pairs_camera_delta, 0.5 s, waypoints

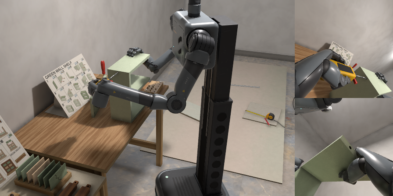R -97 -256 2034, -61 41 -68, -3 -87 -49, 11, tips 17 32 123, 25 59 124, 6 60 124, -14 60 120. L -237 -76 1709, 40 -25 88, 92 17 -36, 35, tips 17 -21 123, 26 -72 125, 6 -73 125, -14 -68 121. Base. Camera 1092, -1 -88 -48

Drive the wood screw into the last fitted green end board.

R: position x=-2 y=+2 z=-7 rotation rx=-0.3 ry=+0.2 rz=-0.1 grip=-11 thumb thumb_x=+10 thumb_y=+53 thumb_z=-36 index index_x=-3 index_y=-31 index_z=-17 middle middle_x=+0 middle_y=-17 middle_z=-8 ring ring_x=+1 ring_y=-7 ring_z=-3 | L: position x=+4 y=-4 z=+7 rotation rx=+0.3 ry=+0.2 rz=+0.3 grip=-15 thumb thumb_x=+10 thumb_y=-55 thumb_z=-31 index index_x=-3 index_y=+34 index_z=-13 middle middle_x=+0 middle_y=+21 middle_z=-7 ring ring_x=-1 ring_y=+7 ring_z=-2 | base forward=+0 left=+0 turn_left=+0.0
